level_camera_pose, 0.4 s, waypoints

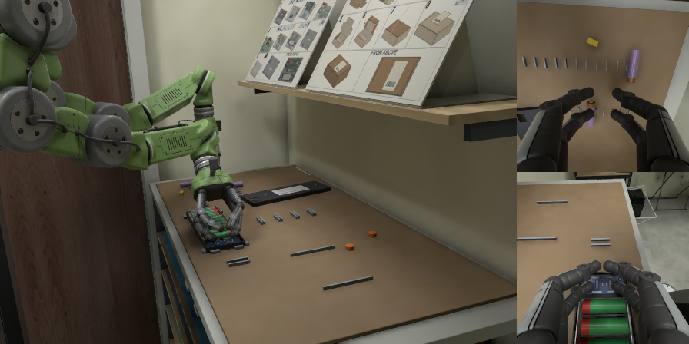R -95 373 952, 23 69 -69, -95 0 -32, 2, tips 19 -10 143, 18 9 143, -18 21 147, -18 -22 147. L -171 334 1405, 0 100 0, -33 0 94, 25, tips 18 21 147, 18 -20 147, -18 -21 147, -18 20 147. Base. Camera 1279, -1 25 97, 100 5 0
R476593488523569431405500468002t500500500i500500500m500500500r500500500 L457584601500600500467500594025t500500500i500500500m500500500r500500500 B500500500

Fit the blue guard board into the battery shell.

R476594488523570432405500468002m500486495r500515495 L457583601499600502466498594025t500501500
